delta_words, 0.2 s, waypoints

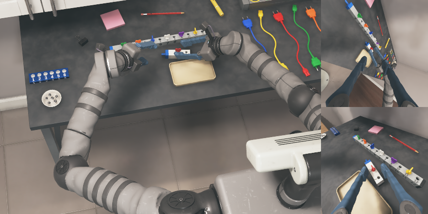R 112 1675 1109, -72 62 32, 41 0 91, 42. L -17 1510 983, 47 65 60, 45 -76 48, 50. Camera 1720, 2 89 46, 100 -2 0

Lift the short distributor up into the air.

R down 11 tipaway 0 L right 0
